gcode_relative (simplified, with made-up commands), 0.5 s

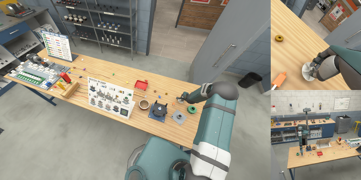R 649 116 43, 0 0 -100, 99 17 0, 8, tips 15 35 124, 24 57 125, 6 59 125. Base. Head 35 56. Camera -1 214 915, 46 32 -83, 57 -82 0

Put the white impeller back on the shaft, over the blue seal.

G91 G1 X-57.8 Y32.2 Z71.7 A-0.1 B0.1 C4.5 S0.0
